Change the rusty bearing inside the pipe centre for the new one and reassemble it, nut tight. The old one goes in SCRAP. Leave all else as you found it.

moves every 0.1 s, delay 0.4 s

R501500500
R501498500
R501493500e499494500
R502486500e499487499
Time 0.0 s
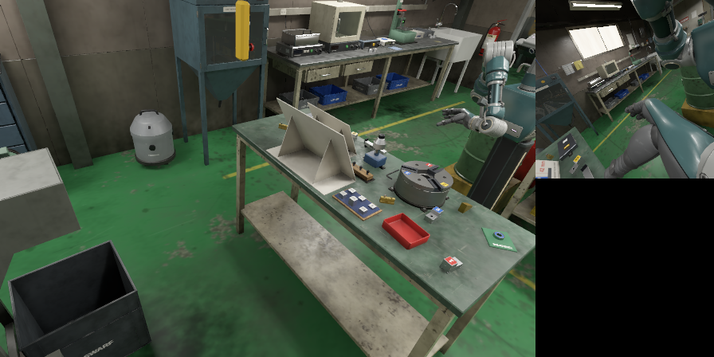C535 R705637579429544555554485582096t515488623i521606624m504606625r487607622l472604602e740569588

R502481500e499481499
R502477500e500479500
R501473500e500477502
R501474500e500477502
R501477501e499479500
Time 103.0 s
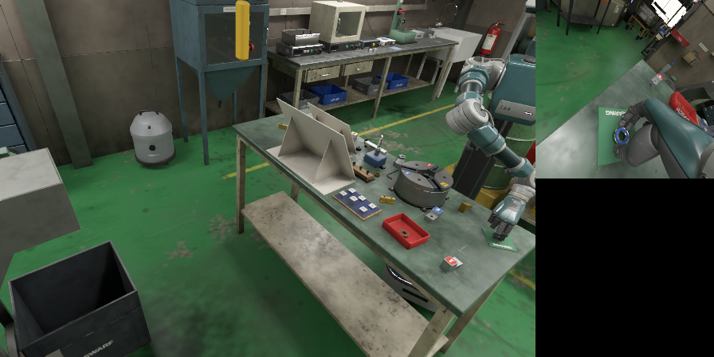C535 R724693456501600500428501430028t515524624i524567625m506568625r490540564l479539558e676602501

R499475501499502500500r500500497l500500498
R489468506495509498500l500500498
R478466512489518497500r500501497l500501498
R469467517485525496500t501515496m500492497l500501498
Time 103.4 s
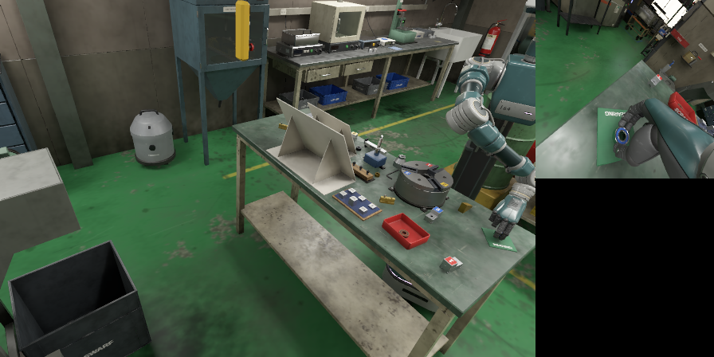C535 R724690456501600500428501430028t515524624i524566625m506568626r490540561l479540555e676600501

R466470519483528496500t502517496i499493499m500491497
R464473520482530495500t502518495i499492498r500501499l500501499
R465473519482530495500e476494522
R467474518483528496500m499490497r500501499e480486518
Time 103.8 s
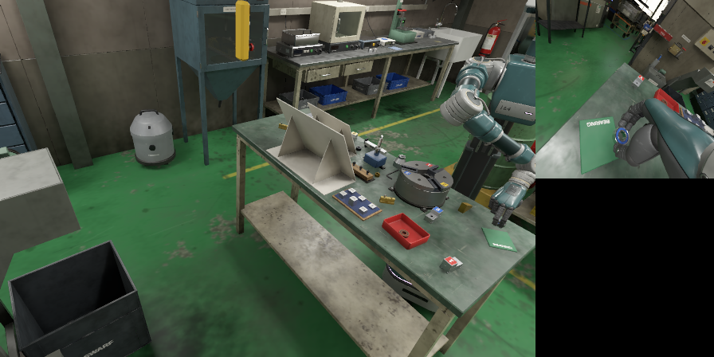C535 R713674460504598483411495454028t515524624i524566625m507568626r490541557l478541552e666594506

R471476516485526496500r499501499e487478512
R477481513488521497500e490482510
R484486509492514498500e493487508
R492493505496507499500t501515497i499493499m500492497r500501499e497492504
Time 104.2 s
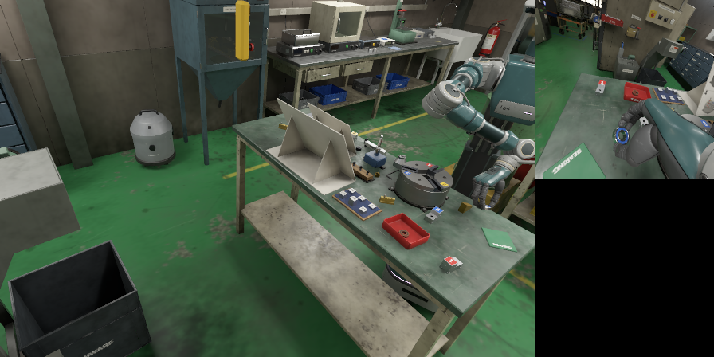C535 R700664466500591459401496490027t515525624i524566625m507568626r490542557l478541551e655591515

Rt501512497i499495498m500493497
hold
hold
Ri500495499
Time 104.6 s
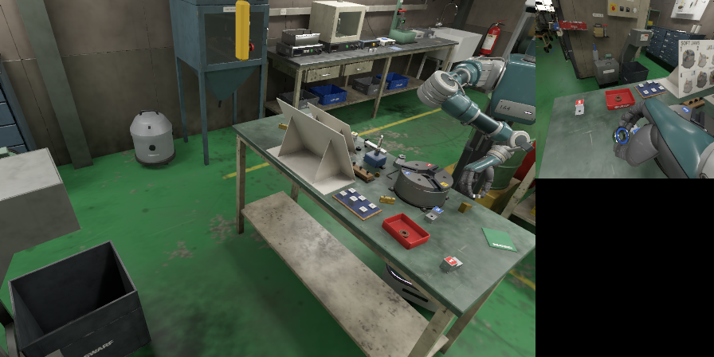C535 R691658470494585448401501513028t515524624i524566626m506567626r490543556l478541551e652585518

hold
B499499496
B495496486
B490491472
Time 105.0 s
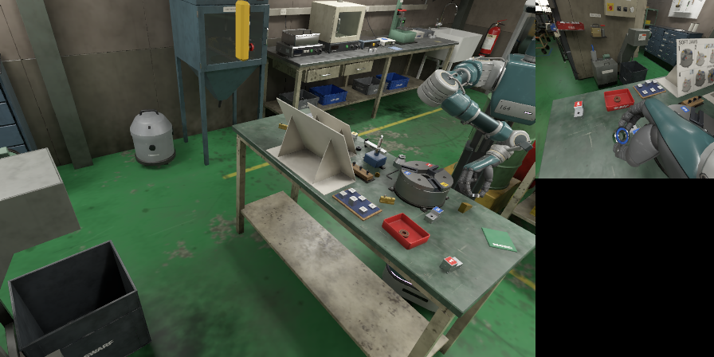C535 R691658470494585448401501513028t515524624i524567625m506567625r490543556l478541551e652585518

B486487457
B482483445
B478481435
B475479429
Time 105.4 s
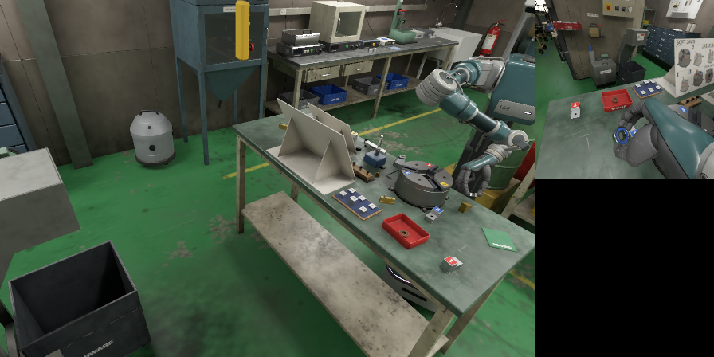C535 R688658474492586449401500517028t515524624i524566625m506567625r490543556l478541551e650585524

B474479425
B475479426
B476480429
B478481436
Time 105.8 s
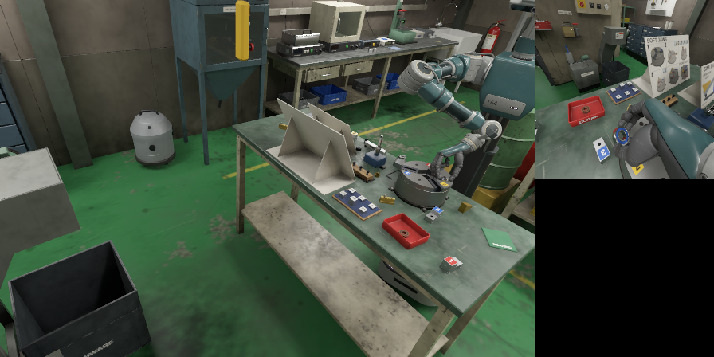C535 R669658506481585452407501537028t515524624i524566625m506567625r490543556l478541551e643585557

B482484445
B486488457
B491492471
B495496486
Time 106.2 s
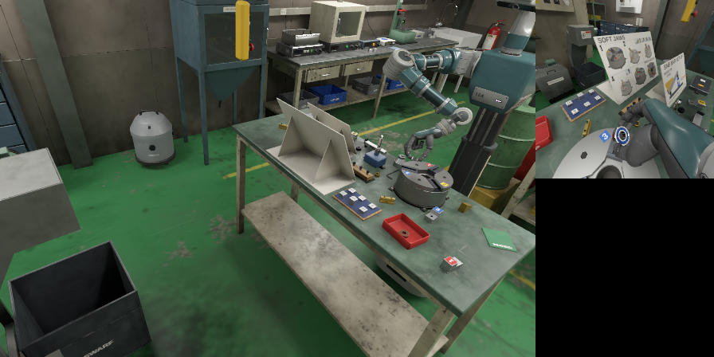C535 R658658535473585456415501553028t515524624i524566625m506567625r490543556l478541551e643585595

hold
hold
hold
hold
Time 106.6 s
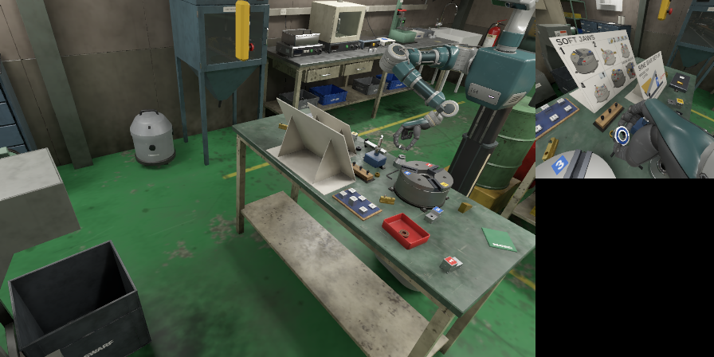C535 R655658550469585458421501561028t515524624i524566625m506567625r490543556l478541551e646585611

hold
hold
hold
hold
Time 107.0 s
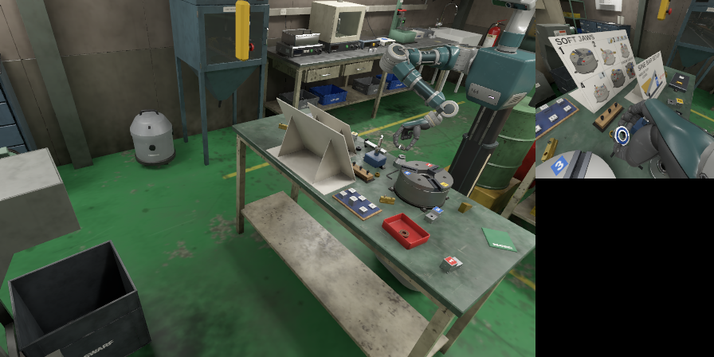C535 R655658550469586459421501561028t515524624i524566625m506567625r490543556l478541551e646585611

R497498508504499497500
R491496519509499493500
R484494531515498488500
R480493538519497485500
R478493539520497485500t500514497i499494499m500493498
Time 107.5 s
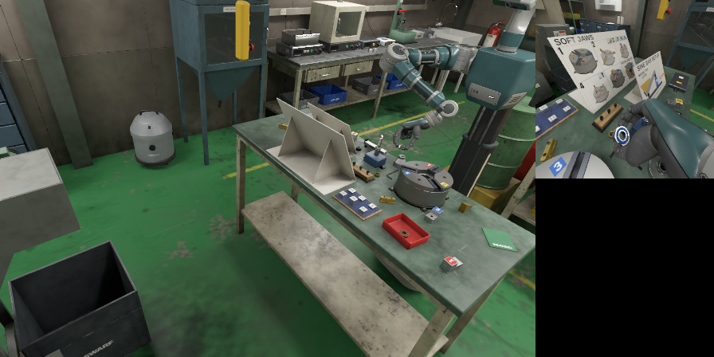C535 R655658551470587460421500561028t515524624i524566625m506567625r490543556l478541551e645584613

R480494536518497486500t500515497
R485495528514498489500t501516496i499493498m500492497
R491496519510499492500t501513497i499494499m500492498
R496498510506499496500i499495499m499493498
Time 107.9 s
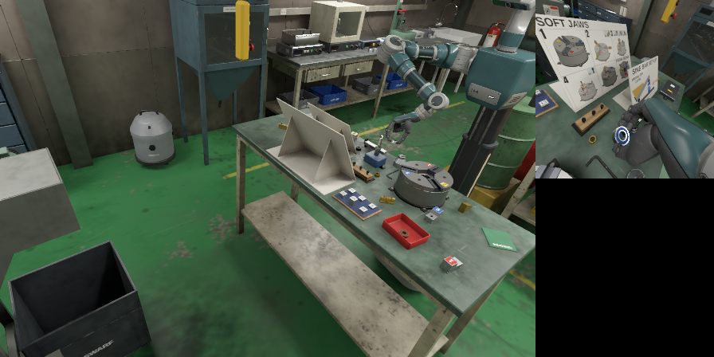C535 R648656565486597480419501558028t515524624i524566625m506567625r490543556l478541551e644576628

hold
hold
R501499499
hold
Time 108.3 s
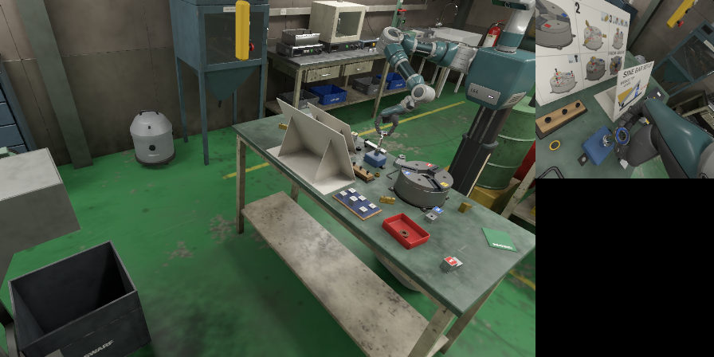C535 R642655576501600498418502557028t514524624i524566625m507568626r490543556l478541551e645572635

hold
hold
hold
R502499499
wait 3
R501501498t502517496i499492498m500490497
R501504498500501500500t502518495m500490496
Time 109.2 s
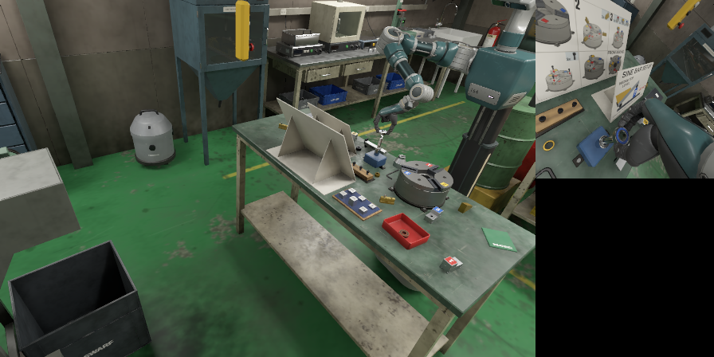C535 R642655577501600499417501556028t514525624i524567626m506568626r490543556l478541551e645572635

R501507499500506500500i498491497
R501508500500510500500
R502509499500512500500
R502509499501513501500
R501507500501514501500
R501505500500514500500
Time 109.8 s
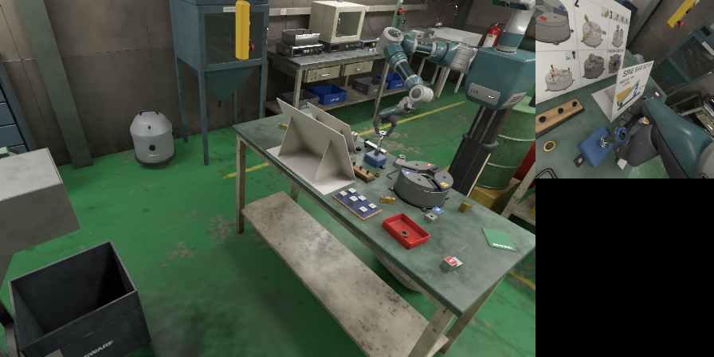C535 R641657576501600499421501561027t515525624i524566625m506567626r490543556l478541551e645574633

R501504500500515500500
R501502500500517500500
R501501499500519500500
R502502499500519500500t503522494m500490497
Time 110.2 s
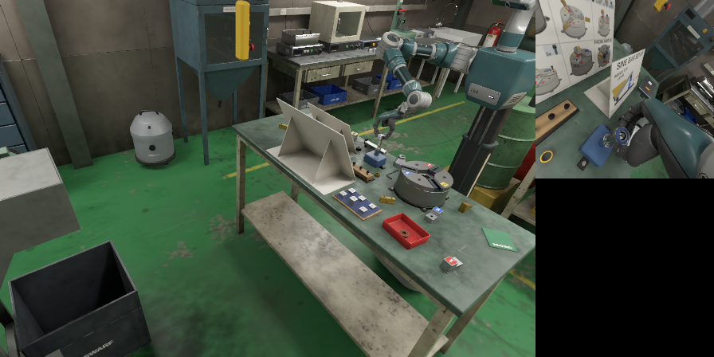C535 R641660576500600499434501575027t515524624i523566625m506567626r490543556l478541551e644578629

R502502499500519500500t504524493i499490498m500488496
R502503500500519500500t504526492i499489497m500486495e500503493
R502503500500519500500e500499494
R501503500500519500500t504525492e500495494
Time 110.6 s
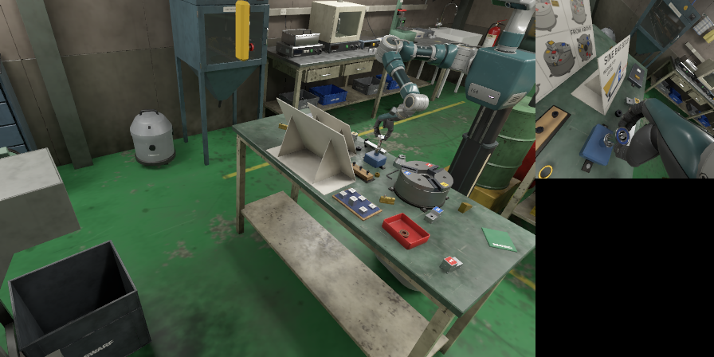C535 R641661576500600499455501589027t513525624i523566625m506568625r490543556l478541551e644581627

R501504499500519500500
R501504499500519500500
R501504499500518500500
R501504499500519500500
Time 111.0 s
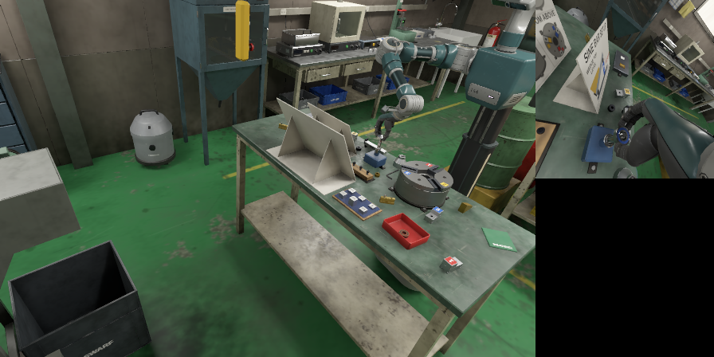C535 R641661577500600499482501598026t514526624i524566625m507568626r490543556l478541551e644580625

R502503499500519500500
R502503499500518500500
R502503499500511500500
hold
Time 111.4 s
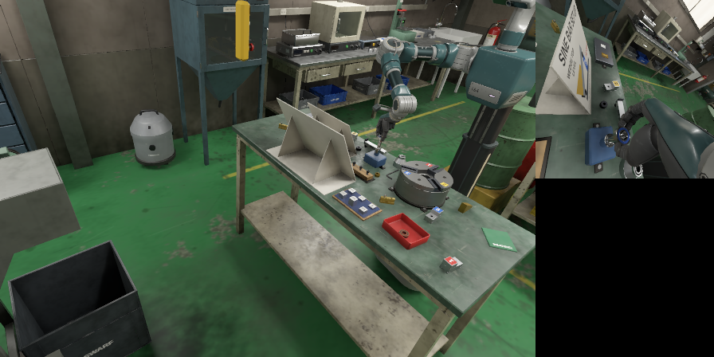C535 R641662577500600499509501600026t514526624i524565625m507568626r490543556l478541551e644582624

Rt505525492
hold
R502503499500499500500t505529490i498486496m499483493
R502505499500492500500t505531488i497485495m499482492
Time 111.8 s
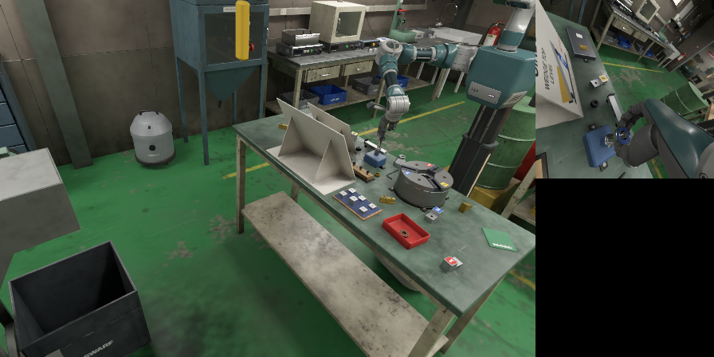C535 R641662577500600499529501596026t514526624i524566625m507568626r490543556l478541551e644584625

R502507499499484500500t505532488
R502509499499479500500i497484495m499482493
R502511499499477500500t502532488m499483494
R502511498500478500500
